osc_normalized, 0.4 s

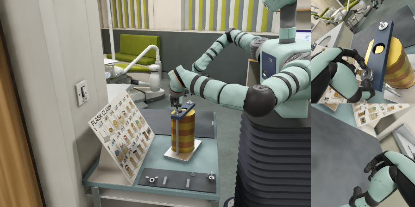R 440 -359 881, 0 0 -100, 77 64 0, 21, tips 13 16 91, 14 63 91, 6 36 63. L 509 170 995, -9 -5 -99, -40 92 -1, 11, tips 14 -24 90, 21 -56 92, 5 -38 53. Base. Camera 500 1138 1396, 10 -93 -35, -100 -9 -4

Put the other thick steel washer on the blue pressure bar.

[0.000, 0.000, 0.000, 0.000, 0.000, 0.000, 0.46, 0.000, 0.000, 0.000, 0.000, 0.000, 0.000, 0.000, 0.000, 0.000, 0.013, -0.010, -0.029, 0.000, 0.000, 0.000, 1.00, 0.000, 0.000, 0.000, 0.000, 0.000, 0.000, 0.000, 0.000, 0.000, 0.000, 0.000, 0.000]
